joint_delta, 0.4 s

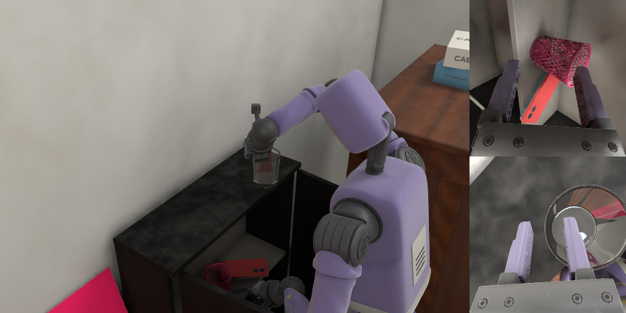R joints 139 13 -115 97 88 -93 -65, 452 -80 898, 48 -46 -75, -65 -76 5, 29. L joints 3 26 -43 108 -37 -59 -28, 348 119 563, 77 12 -62, 63 -9 77, 51. Torso joints 171. Camera -188 870 1584, 51 -69 -52, -80 -59 -1

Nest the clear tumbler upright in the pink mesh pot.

R487498473512485528520500 L500501500502500499499500
